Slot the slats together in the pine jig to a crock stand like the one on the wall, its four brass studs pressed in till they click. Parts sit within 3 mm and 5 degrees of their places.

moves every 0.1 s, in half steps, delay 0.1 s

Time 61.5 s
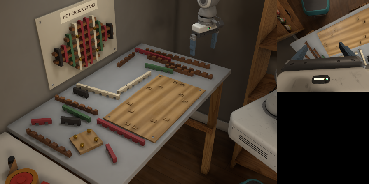C534 R567662563500600499417500444110e624552510

hold
B501500503
B504500512
B508500525
B512500541
R498500498 B516501556
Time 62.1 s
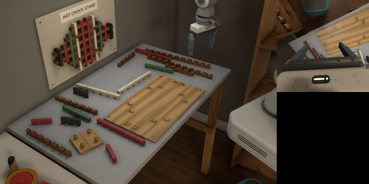C534 R563662563500600499419500442110e623552511

B519502570
B522502582
B525503592
B527505600
R498500498 B528505607
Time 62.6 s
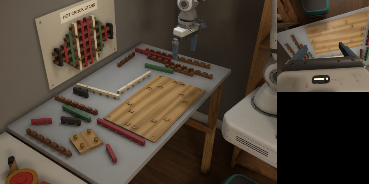C534 R543661553500600499432500427110e612552514

B528506607
B528508603
B527511596
B524510589
B522512580
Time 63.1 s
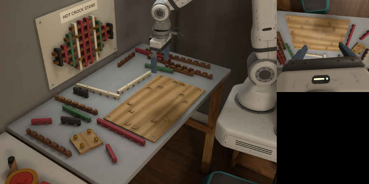C534 R519662532501600500456500410110e596552515

B521516563
B516514550
B512514538
R507496505 B510518518
B506519507
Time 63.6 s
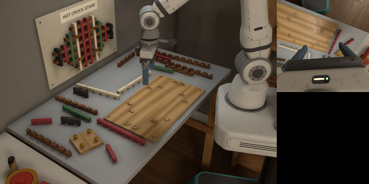C534 R507661510500600500479500402110e584552512

hold
hold
hold
hold
hold
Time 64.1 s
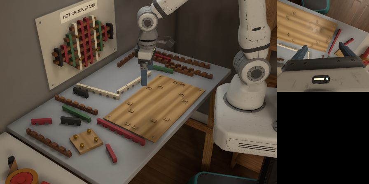C534 R505662510501600500479500402110e584552512

hold
R500500500
hold
hold
hold
R506506519500502500460 B500500500
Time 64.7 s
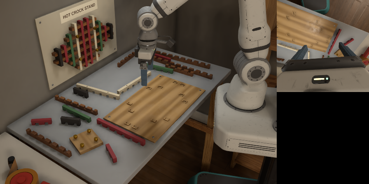C534 R506662510501600500479500402110e584552512

R515514542500502500460
R526522565500504500460
R529530583500508500460
R532534593500510500460
R536532594502510500460
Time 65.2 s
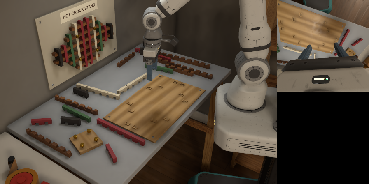C534 R511667525501600499475499403075e585552515

R536532592502510500460
R534534592502510500466
R534534594502510500500
R534534594502508500500
R534534592502508500500
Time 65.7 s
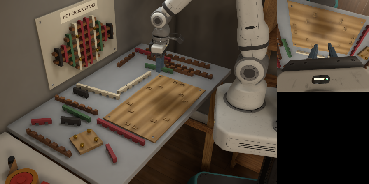C534 R520676550500600499466499406030e582553522

R534532592502510500500
R534532594502510500500
R534532594502510500500
R534534594502510500500
R534532594502510500500
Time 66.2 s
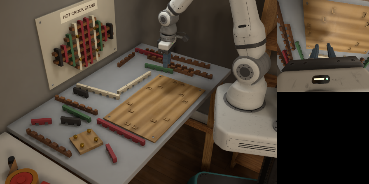C534 R529685575500600499458499409028e577556534

R534532594502510500500
R534532594502510500500
R534534594502508500500
R534534594502508500500
R534534592502510500500
